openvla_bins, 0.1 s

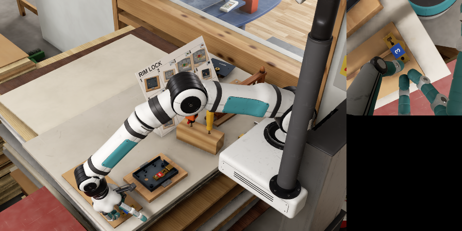R -194 330 1550, 27 57 78, -65 70 -28, 12, tips 0 -14 147, 106 -35 135, 8 11 146, -8 11 147, -107 -35 135. Base. Camera 1303, 0 -77 -64

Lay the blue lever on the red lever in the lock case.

129 127 129 121 115 116 46 128 126 128 129 127 127 129 130 127 126 131 128 127 127 127 128 128 128
